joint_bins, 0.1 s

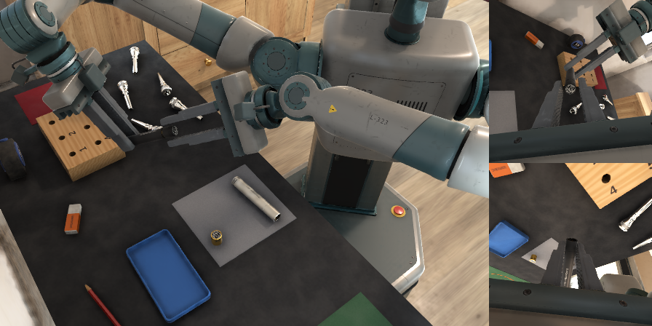R joints 50 113 -32 112 140 -95 107, 309 -497 111, 3 49 -87, -100 7 0, 19. L joints 113 -9 -84 107 74 -32 106, 316 -405 155, -7 -87 -49, -52 -39 76, 29. Torso joints 400. Camera 873 -203 738, -65 -8 -75, -15 99 2

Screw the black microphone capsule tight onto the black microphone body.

128 128 128 128 128 128 128 0 129 128 128 126 134 128 125 58 128
